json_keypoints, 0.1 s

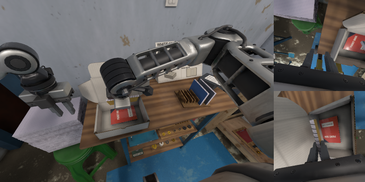R 398 -31 999, 51 -3 -86, -86 5 -51, 9. L 391 188 993, 0 0 -100, -2 -100 0, 33. Base. Head -15 42. Camera 121 -21 1287, 72 -19 -67, -26 -97 0
{"right": {"points": [336.9, -27.6, 1102.7, 410.5, -31.4, 1006.8, 385.1, -29.9, 991.8]}, "left": {"points": [391.2, 188.0, 1112.6, 390.3, 161.9, 992.5, 391.2, 214.6, 992.6]}, "base": [0.0, 0.0, 0.000], "head": [-0.261, 0.733]}

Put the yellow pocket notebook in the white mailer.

{"right": {"points": [328.3, -18.9, 1060.2, 410.1, -21.1, 971.7, 394.1, -20.7, 959.3]}, "left": {"points": [391.4, 188.0, 1112.5, 390.5, 161.8, 992.5, 391.4, 214.5, 992.6]}, "base": [-0.1, 0.0, 0.000]}
